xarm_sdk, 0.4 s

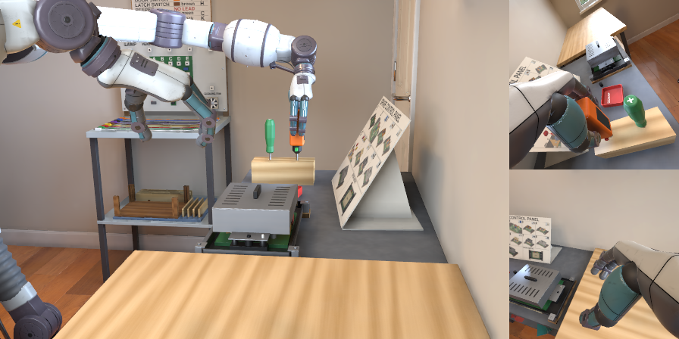R 617 -293 271, -1 51 -86, 100 1 0, 79, tips 21 9 153, 34 107 154, 9 108 155. L 750 510 130, -4 -3 -100, -17 98 -2, 35, tips 14 -29 152, 35 -82 155, 10 -86 155. Base. Camera 910 -1203 448, -16 95 -25, 99 16 -2
right.set_servo_cartesian([617.5, -293.3, 270.5, -179.9, -30.4, 90.6])
right.set_gripper_position(562)
right.move_thumb(21.4, 8.6, 153.1)
right.move_index(33.6, 107.3, 154.5)
right.move_middle(8.7, 108.0, 154.7)
left.set_servo_cartesian([750.1, 510.1, 130.1, -178.9, -2.5, -170.0])
left.set_gripper_position(250)
left.move_thumb(13.6, -28.9, 152.3)
left.move_index(34.5, -82.0, 154.5)
left.move_middle(10.5, -86.4, 154.9)
base.move(0.0, 0.0, 0.0)

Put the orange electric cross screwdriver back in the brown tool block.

right.set_servo_cartesian([617.2, -293.4, 270.3, -179.8, -30.4, 90.6])
right.set_gripper_position(560)
right.move_thumb(21.0, 8.5, 153.2)
right.move_index(33.6, 107.5, 154.5)
right.move_middle(8.7, 107.8, 154.7)
left.set_servo_cartesian([749.6, 510.1, 130.2, -179.0, -2.5, -170.0])
left.set_gripper_position(265)
left.move_thumb(13.6, -27.8, 152.3)
left.move_index(34.5, -83.1, 154.4)
left.move_middle(10.5, -87.8, 154.9)
